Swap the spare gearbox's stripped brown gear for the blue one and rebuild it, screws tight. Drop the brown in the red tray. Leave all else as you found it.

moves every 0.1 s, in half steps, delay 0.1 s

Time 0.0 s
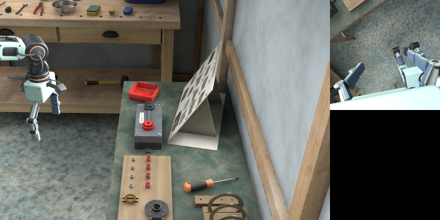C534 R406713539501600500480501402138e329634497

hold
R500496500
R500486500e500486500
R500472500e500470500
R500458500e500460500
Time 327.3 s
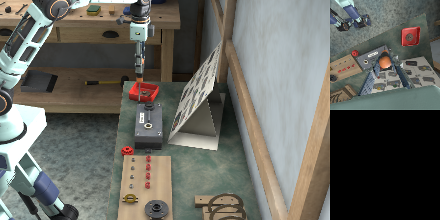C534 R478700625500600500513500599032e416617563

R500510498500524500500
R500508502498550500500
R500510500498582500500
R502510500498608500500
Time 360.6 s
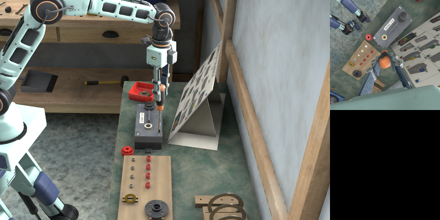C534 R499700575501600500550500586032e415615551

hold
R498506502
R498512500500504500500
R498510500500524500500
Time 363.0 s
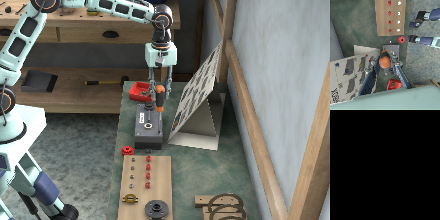C534 R498701575500600500401500487032e412615569

R500506502498612500500e498510534
R500500502498572500500
R500492500500520500500
R498490500500458500500
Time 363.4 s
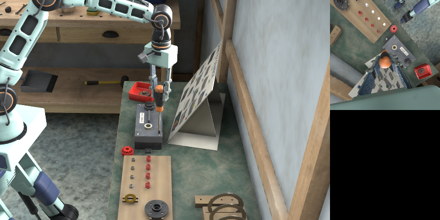C534 R498701576501600500413501549032e411617574

R498494498500410500500
R500498500500390500500
R502500500500386502500
R502500500500386502500
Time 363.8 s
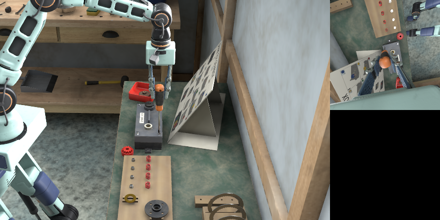C534 R498700576501600499401501486032e411615571

R500500496502388500500
R500498498502388500500
R500498498502386500500
R500500500500386500500
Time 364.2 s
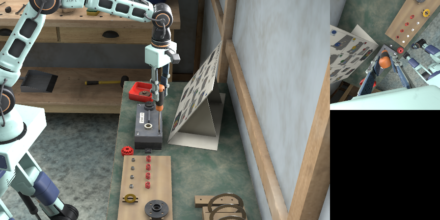C534 R498700575500600500446500416032e412615566

R500500498500388500500
R500500500500388500500
R500500500500386500500
R500500500500388500500e503500490
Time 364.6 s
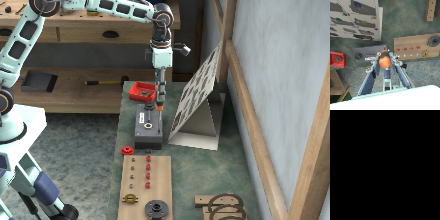C534 R498700575501600500528500404032e413614561

R500498500500386500500
R500498502500386500500
R502500500500388500500
R504500500500388502500
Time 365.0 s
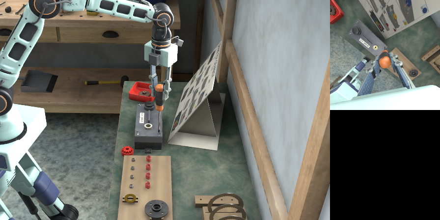C534 R498700575501600500591499458032e413614558

R502500502500386502500
R500500502500386500500
R500502500502386500500
R500502500502386500500
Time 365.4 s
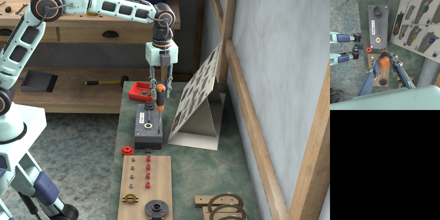C534 R499700576500600499591500541032e415614554

R500502502500394500500
R498500502500434500500
hold
R500500500500496500500
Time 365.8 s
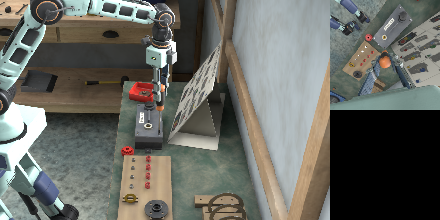C534 R499701576501600500551500586032e416615551

hold
hold
R500504500
R500510498500504500500
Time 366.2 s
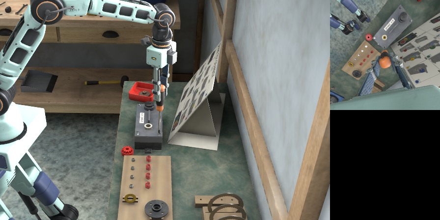C534 R499701576501600500550500587032e416615551

R500510498500524500500
R500508500500552500500
R500508500500582500500
R502508498500606502500
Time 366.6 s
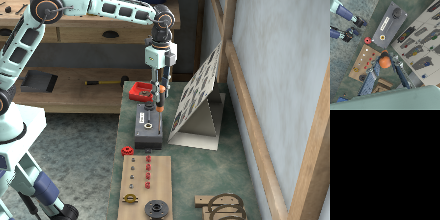C534 R499701576501600500571499570032e415614551

R502508498500620502500e497500526
R498508498500620500500
R498508502498620500500
R498508502498620500500
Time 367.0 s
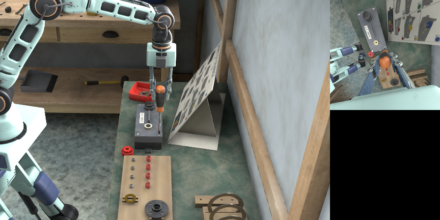C534 R499701575501600500600499491032e414614556

R500508500500622502500
R498508500500620500500
R498508500500620500500
R500508500500620502500
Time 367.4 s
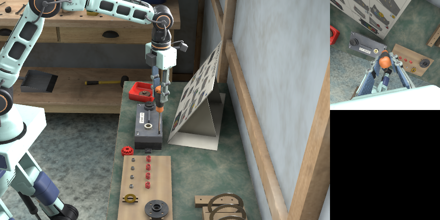C534 R498701575501600500555499416032e413614559

R502508500500622502500
R498508502500620500500
R498508504498620500500
R500508504498622500500
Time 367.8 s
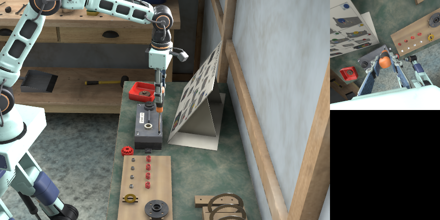C534 R498702575501600500469500405032e412614563

R502508500500622502500e499508530
R500508500500620500500
R500508502498620500500
R500508502498620500500
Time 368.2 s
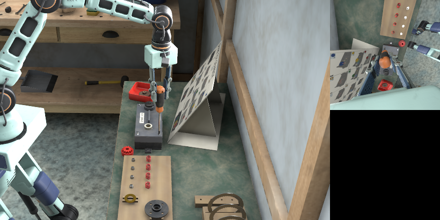C534 R498702575500600500406501465032e412615569

R502508502498620500500
R500506502498612500500
R500498502498572500500
R500492498500520500500
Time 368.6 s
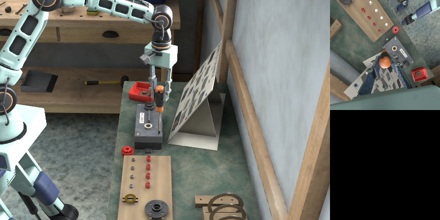C534 R498702576501600500411501546032e411617574

R500490498500456500500
R500494498500410500500
R500498500500392500500
R498500502500388500500
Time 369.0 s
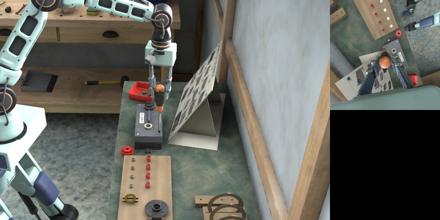C534 R498700575501600500400501507032e411616572

R498500500500386500500
R500498496502386500500
R504498498502386502500
R502500500500386502500e505500488
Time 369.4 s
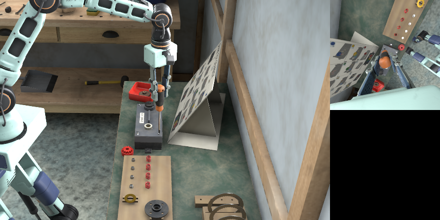C534 R498700575501600500430501429032e411614567

R500502500500388500500
R500500502500386500500
R500498500500388500500
R500500500500388500500
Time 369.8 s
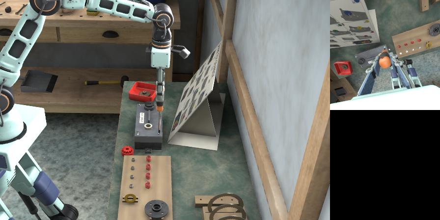C534 R499700575500600500507500400032e413614563

R500500500500386500500
R500498500500386500500
R500498498502386500500
R504500498502386502500
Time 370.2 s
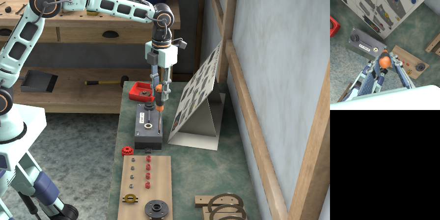C534 R499700575501600500580499439032e413614559

R502500500500384500500
R500502502500386500500
R500500502500388500500
R500500502500388500500e503502490
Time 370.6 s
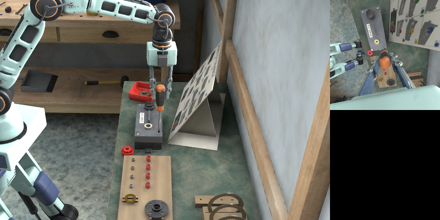C534 R499700575500600500598500521032e415614555

R500502502500386500500
R498502502500394500500
R498500500500434500500
R500500500500476500500
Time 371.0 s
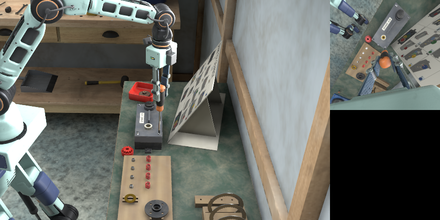C534 R499701576501600499554500584032e415614552

hold
hold
R500506500
R500510500500504500500
R500510500500524500500
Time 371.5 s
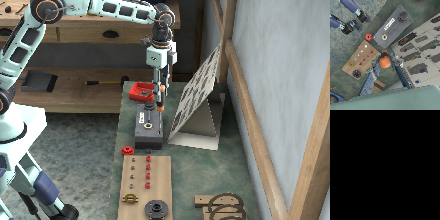C534 R499701576501600500550500586032e416614551

R500508500500550500500
R500508500500578500500
R500508500500602500500
R500508500500612500500
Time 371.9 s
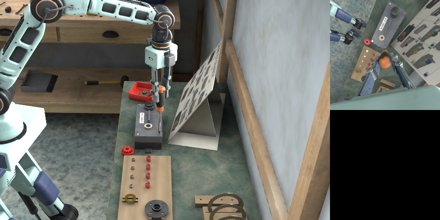C534 R499702576501600500577500564032e415614553

R500508500500612500500
R500508500500610500500
R500508500500606500500
R500508500500598500500
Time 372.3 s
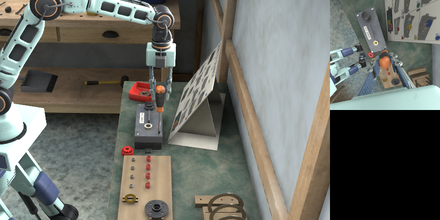C534 R499702575501600500599499488032e414614556

R500508500500584500500e499502520
R500508500500572500500
R500508502500564500500
R500508502500560500500
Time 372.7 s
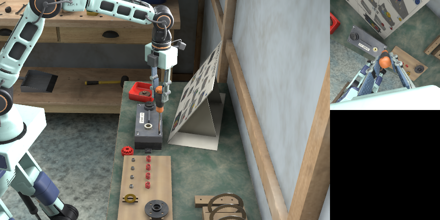C534 R499702575501600500572499431032e413614560

R500508502500560500500
R500508498502560500500
R500508498502560500500
R500508502500560500500
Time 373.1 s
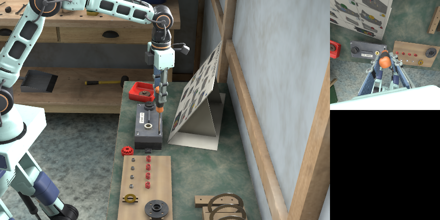C534 R498702575501600500536499407032e413614561

R504508500500558502500
R500508500500560500500
R500508500500560500500
R500508504498558500500
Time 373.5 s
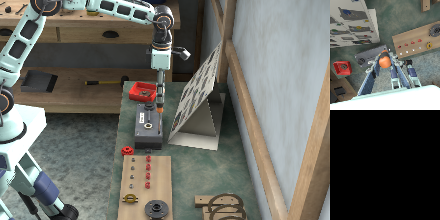C534 R499702575500600500492500400032e413614563

R500508500500558500500
R500508500500560500500
R502508500500562500500
R500508500500562500500
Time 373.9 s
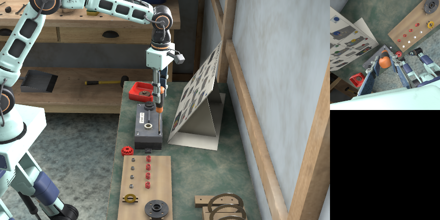C534 R498702575501600500452500413032e412615565

R500508500500558500500
R500500500500496500500
R502500500
hold
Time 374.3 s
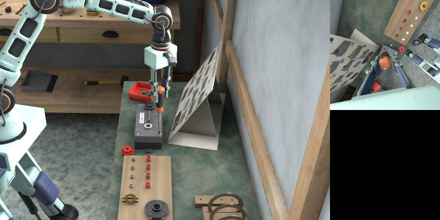C534 R498702575501600500432500427032e412615566

hold
hold
R500492500
R500484500500492500500
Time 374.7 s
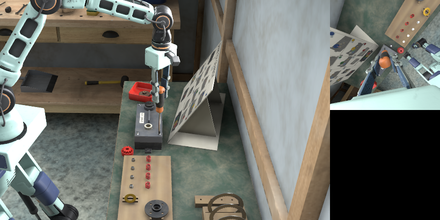C534 R498702575500600500435500424032e412615566

R500478500500452500500
R500478500500412500500
R500472500500394500500
R498466500500390500500
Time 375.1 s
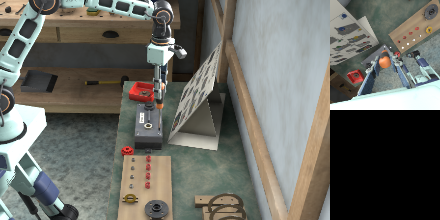C534 R498697575500600500474500403032e412614564

R498462498502388500500
R498464498502388502500
R486474501500388500500
R474488501500390500500
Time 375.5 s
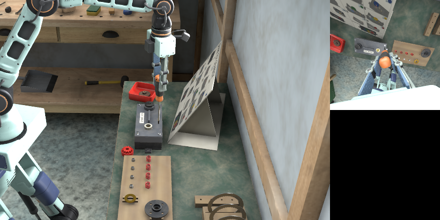C534 R498689575500600500555500417032e411613559

R468490500500390500500
R466492500500390500500
R464496504500390502500
R460498502500388502500
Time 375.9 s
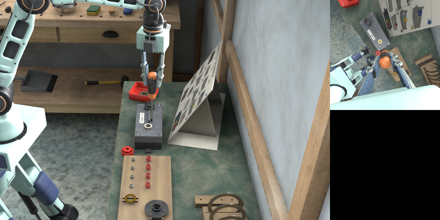C534 R491688575501600500599499485032e406609555

R458500500500388500500
R460500500502390500500
R470498501500390502500
R482500501500398502500e484494499
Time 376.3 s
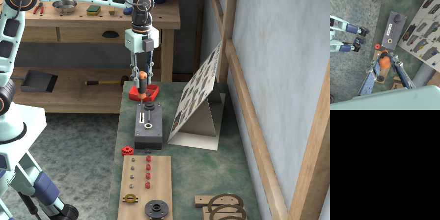C534 R482688575501600500577499564032e398606551

R488500501500436502500
R486498503500476500500
hold
hold
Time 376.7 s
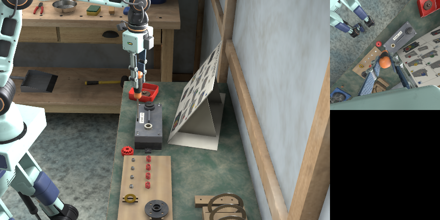C534 R479688575500600500547500588032e396605551

hold
hold
R500500500
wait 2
R500514500500498500500
